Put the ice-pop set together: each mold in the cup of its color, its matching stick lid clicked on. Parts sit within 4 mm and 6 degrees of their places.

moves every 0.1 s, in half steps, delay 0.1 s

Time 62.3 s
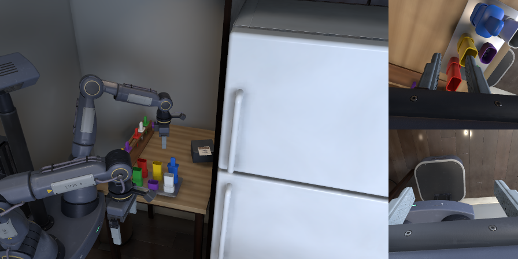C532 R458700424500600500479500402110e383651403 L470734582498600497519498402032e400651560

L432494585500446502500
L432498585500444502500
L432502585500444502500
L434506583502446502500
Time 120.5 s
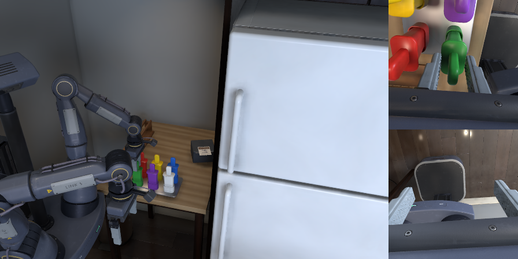C532 R458700424500600500479500402110e383651403 L444752555499600500478500403032e381647550

L498448500
L498426500
L498416500
L498412500e463504476
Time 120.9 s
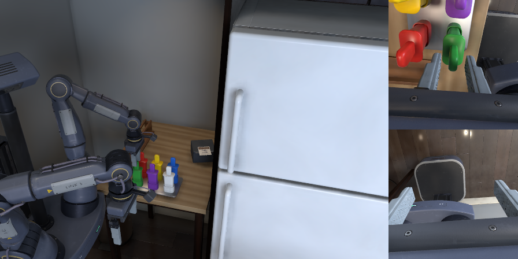C532 R458701423500600500479500402110e383651403 L444740556499600501478500403032e373648547

L498416500e471502479
L498432500
L498446500
L498470502
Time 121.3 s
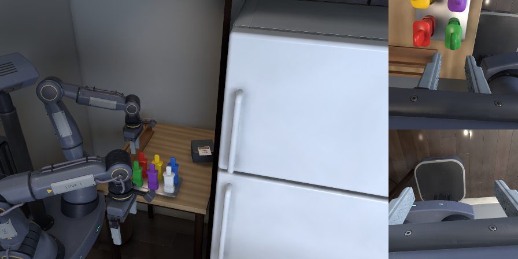C532 R458700423500600500479500402110e383651403 L444725555499600501478500403032e369648544

hold
L498500500
hold
hold
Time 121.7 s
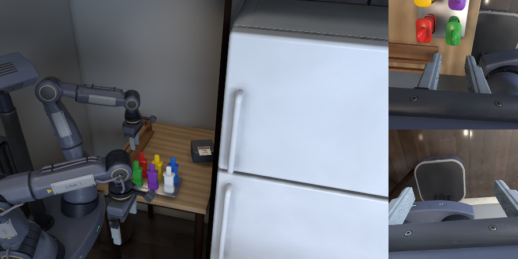C532 R458701424500600500479500402110e383651403 L444722555499600501478500403032e368648544

hold
hold
hold
hold
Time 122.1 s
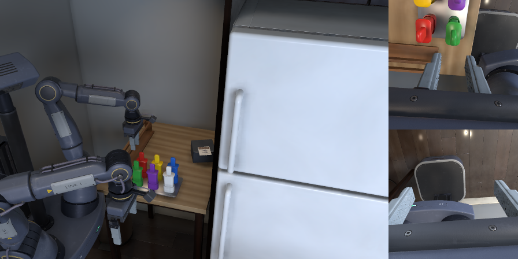C532 R458701423500600500479500402110e383651403 L444722555499600501478500403032e368648544

hold
hold
hold
hold
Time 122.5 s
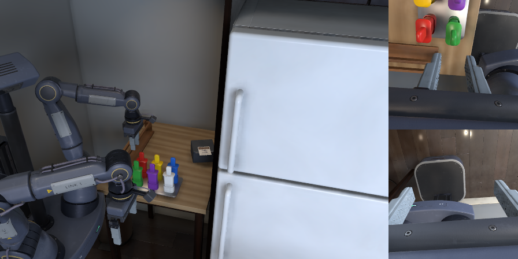C532 R458701423500600500479500402110e383651403 L444722555499600501478500403032e368648544

done
